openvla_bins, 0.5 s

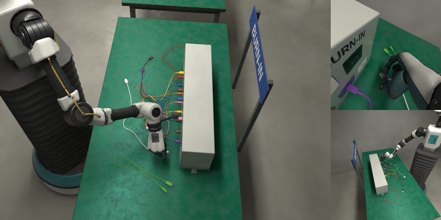R -2 200 1451, 25 57 78, -6 82 -58, 2, tips 19 33 107, 21 55 109, 7 45 63, -10 43 56, -22 42 51. Base. Camera 1344, 3 -57 -82

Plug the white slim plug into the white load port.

128 128 128 128 128 128 0 128 128 128 128 128 128 128 128 128 128 128 128 128 128 128 128 128 128
